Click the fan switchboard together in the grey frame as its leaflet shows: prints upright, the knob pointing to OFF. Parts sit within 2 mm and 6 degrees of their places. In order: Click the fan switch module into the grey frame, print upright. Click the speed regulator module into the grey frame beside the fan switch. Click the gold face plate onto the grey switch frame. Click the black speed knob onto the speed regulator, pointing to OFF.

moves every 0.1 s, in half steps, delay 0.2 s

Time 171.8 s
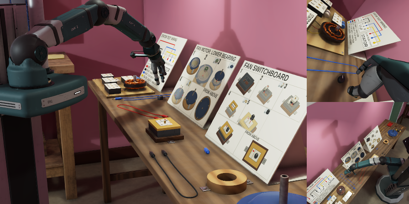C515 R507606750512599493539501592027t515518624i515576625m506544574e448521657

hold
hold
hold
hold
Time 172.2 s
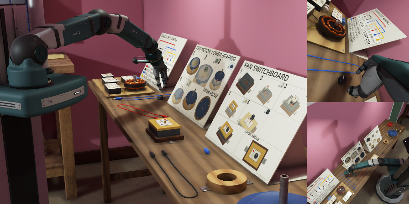C515 R510613752513599494540500592027t515518624i515576625m506544574e449530658

R494518501500498500500
R489538504499496498500
R487544505
R489542504500498500500
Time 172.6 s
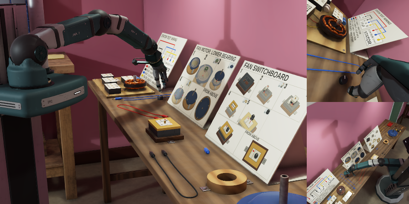C515 R509616753513599494539500592027t515518624i515576625m506544574e449530659

R490534503
R494526501
R497512502
R498504501
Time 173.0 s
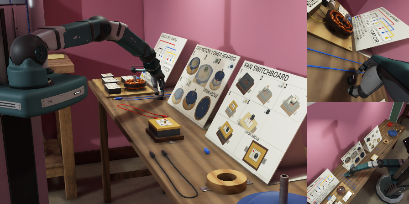C515 R507624753513599494537500593027t515518624i515576625m506544574e449536660

hold
hold
Rt500505500i500495500
hold
Ri500495500
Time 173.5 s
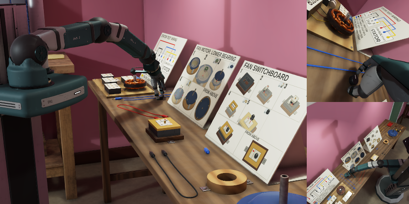C515 R507625754513599494537500593027t515518624i515576625m506544574e449537660

Rt500504500i500495500
Rt500504500i500495500
Rt500504500i500495500
Rt500504500i500495500
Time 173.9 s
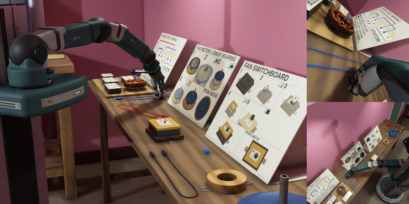C515 R507625754513599494537500593018t515523624i515569626m506543574e449537660

Rt500504500i500495500
Rt500501500i500498500
Rt501515496i502484495m500500498
Rt503530488i505470486m500500497
Rt504540481i507462479m500500497
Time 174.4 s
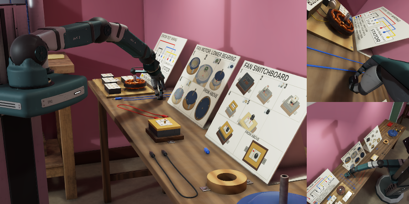C515 R507625754513599494537500593013t515526625i515565626m506543574e449537660

R499498498m500500497
R499488498t505539481m500500497
R501474497t507539481i507463479m500500497
R506456478m500500497
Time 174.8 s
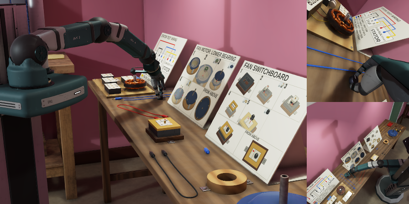C515 R507625754513599494537500593009t514529624i517563625m507544571e449537660

R510440453500504500500
R515438422500508500500i508463480m500500497
R518444399500512500500
R515452387500514500500m500500497
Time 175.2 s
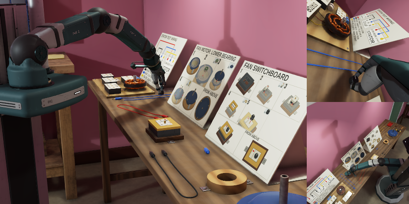C515 R508616749514599494539500592009t514529624i515563625m507544567e449525657

R513454384498514501500
R511454383498514501500
R506454383498514501500m500501499
R501452382498514501500
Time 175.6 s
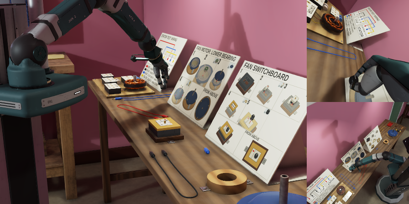C515 R511606729514599494546499589010t514529624i515563625m507544564e448502646

R497452384498514501500
R494456390498514501500
R492460398498512501500
R491464413498510501500
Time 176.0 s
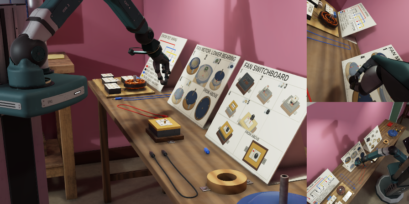C515 R511595701513599493556498583010t514529624i515563625m507545563e444485631

R491470429498510501500
R497484458
hold
R503500498
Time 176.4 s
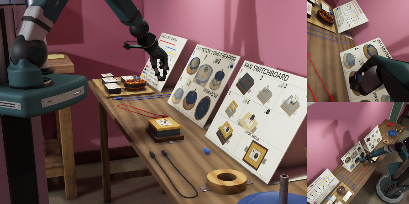C515 R508587683512599492562498578010t514529624i515563625m507545563e438475619

hold
hold
hold
B500500497
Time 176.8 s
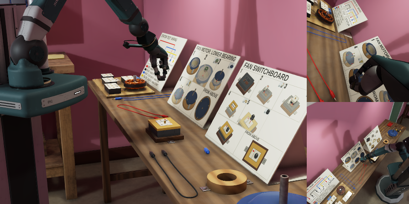C515 R508586681512599492563499578010t514529624i515563625m507545563e437475618

Rt508540480 B499500489
B499500477
R501500497 B499500464
B498500453
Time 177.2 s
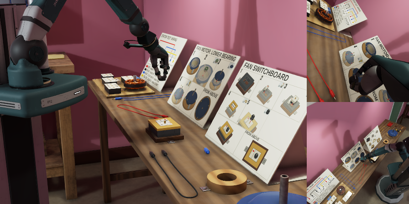C515 R509586680512599492564499577010t515529624i515563625m507545563e437475618

B497500443
R499498498t503539481 B497500435
B497500430
B496500426
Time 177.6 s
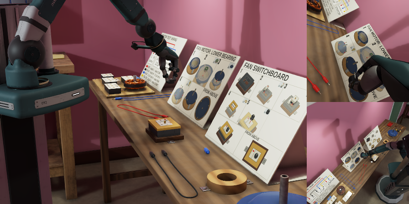C515 R519587663511599490573499568010t519529624i515563625m507545563e439475612

R500500500 B496500423
B496500422
B496500424
Rt501539481 B496500428
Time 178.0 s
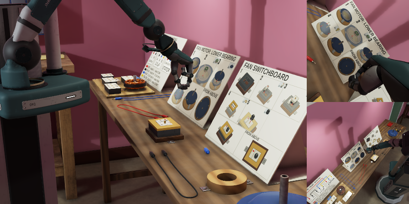C515 R529586634508599488587499550010t519529624i515563625m507545563e440475601

B497500434
B497500442
B498500451
B498500462
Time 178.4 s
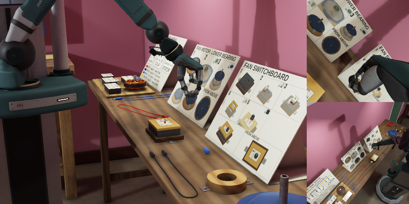C515 R533586604505599486595499530010t518529624i515563625m507545563e439475591

R500500500 B498500474
R499500502 B499500486
B498500495
R500500500 B493500498
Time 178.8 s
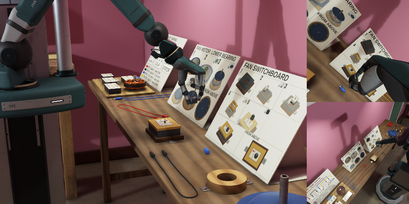C515 R532587587504599486598499519010t518529624i515563625m507545563e437475585

B485500496
B477500492
Rt501539481 B470500488
B463501485
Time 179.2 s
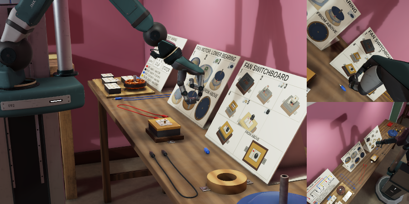C515 R531587588503599486598499518010t518529624i515563625m507545563e436475588

B456501482
B450501482
B444501481
B439501479
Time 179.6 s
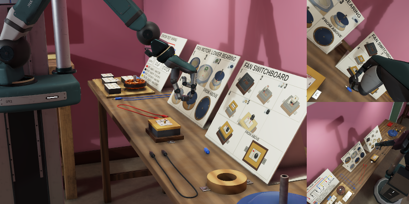C515 R525587597503599486599499514010t515529624i515563625m507545563e430475601

B436502478
B433502477
B431502478
B429502477
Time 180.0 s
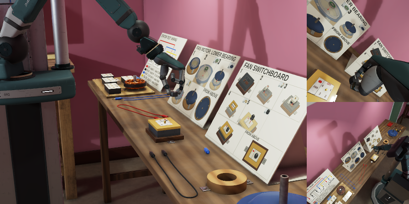C515 R516587614502599486600499508010t513529624i515563625m507545563e422475622

B428502477
B428502477
B430502478
B432502479
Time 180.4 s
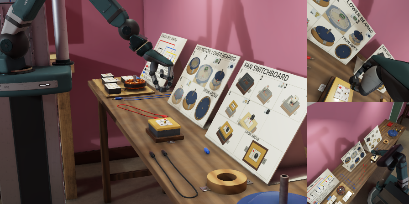C515 R507587633501599486600499501010t513529624i515563625m507545563e414475649

B435501480
Rt508539481 B440501481
B444501481
B449501483
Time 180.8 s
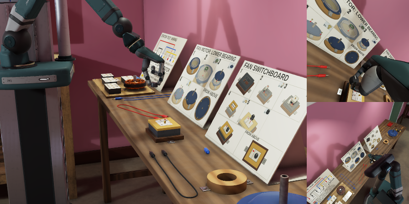C515 R500587654500599485600499494010t512529624i515563625m507545563e408475675

B455501486
B461501488
B468501490
B476501493
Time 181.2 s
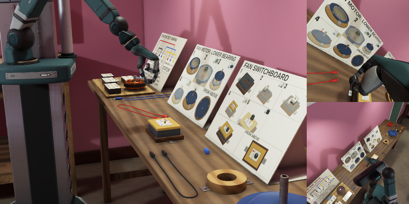C515 R496587667499599485599499489010t514529624i515563625m507545563e404475695

B484500496
B491500499
hold
hold
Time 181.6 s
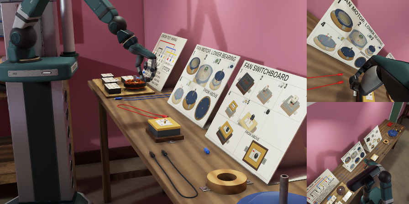C515 R493587677499599485599499486010t514529624i515563625m507545563e403475705

hold
R517508464500506500500
R533516426500512500500
R541524403500514500500
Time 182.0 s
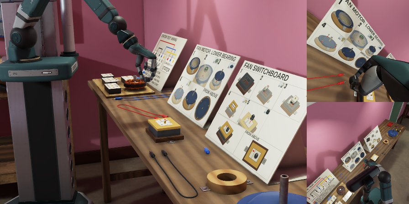C515 R493587677499599485599499486010t514529624i515563625m507545563e403475706

R540524393500516500500
R534522384500516500500
R532522380498516498500
R526524378498516498500
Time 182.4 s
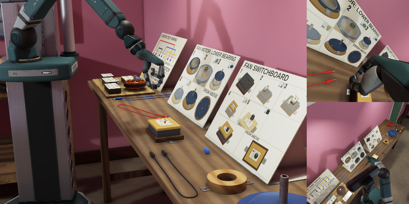C515 R501591658497599486597500476010t514529624i515563625m507545563e411483697

R522524382498514498500
R515524392498514498500
R509528404500512498500
R505536426498508500500
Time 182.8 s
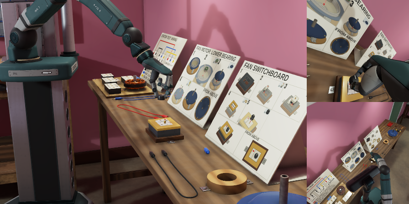C515 R508596633495599486594500465010t514529624i515563625m507545563e418496685

R501540450498506498500t508539481
R498536476
R498530492
R500518498
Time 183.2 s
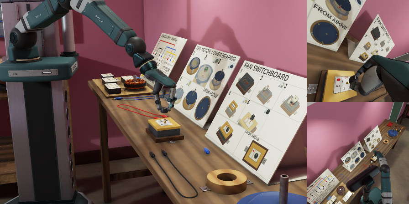C515 R509604618494599487591499459010t515529624i515563625m507545563e422507677

hold
hold
hold
Rt502540480
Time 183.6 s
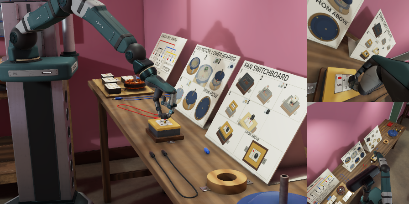C515 R509608616495599486591499458010t518529624i515563625m507545563e423510676

hold
hold
hold
R498504500500502500500
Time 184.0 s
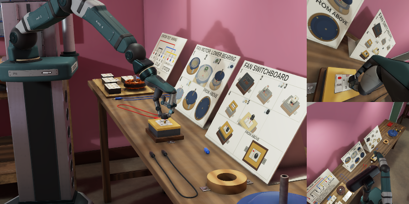C515 R509608616495599486591499458010t517529624i515563625m507545563e423510676

R498510498502504498500
R500510498
R500506500
R500504500
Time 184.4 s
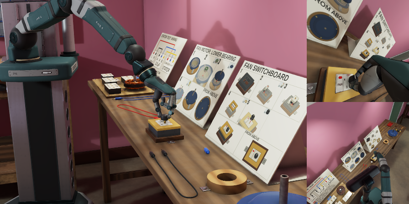C515 R509609616496599487590498457010t517529624i515563625m507545563e423510676

R500506500
hold
R500504500
R498504500
